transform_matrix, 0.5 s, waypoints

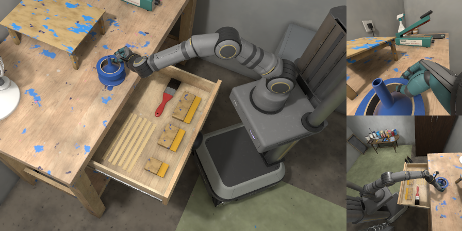R 604 -367 217, 68 -39 -62, -54 -84 -7, 10, tips 12 25 104, 16 48 105, 3 48 105. Camera 731 497 1283, -21 -43 -88, -93 35 5
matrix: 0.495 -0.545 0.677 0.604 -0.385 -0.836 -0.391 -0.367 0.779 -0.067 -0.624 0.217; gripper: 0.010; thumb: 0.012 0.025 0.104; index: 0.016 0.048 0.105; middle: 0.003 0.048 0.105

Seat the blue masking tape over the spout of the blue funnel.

matrix: 0.495 -0.544 0.678 0.604 -0.386 -0.836 -0.390 -0.368 0.779 -0.069 -0.624 0.211; gripper: 0.000; thumb: 0.015 0.041 0.099; index: 0.016 0.039 0.102; middle: 0.003 0.043 0.103
